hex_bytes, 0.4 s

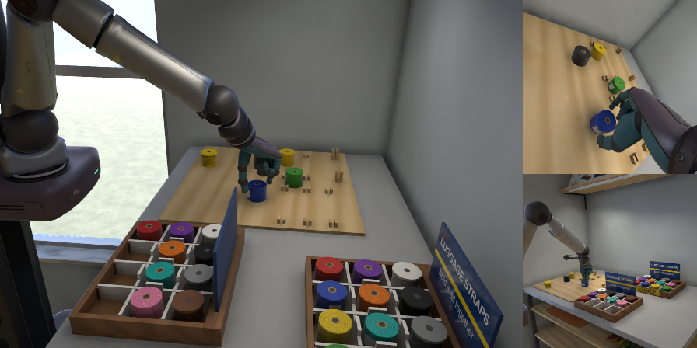R 0 407 852, 0 100 0, 76 0 65, 38, tips 15 10 124, 15 84 126, 7 44 74, -10 41 66, -21 39 59. Base. Camera 455, 1 41 91, 100 -2 0

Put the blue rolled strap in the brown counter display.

800800800800800800B878008168018007CE800800800800800800800800800800800800800
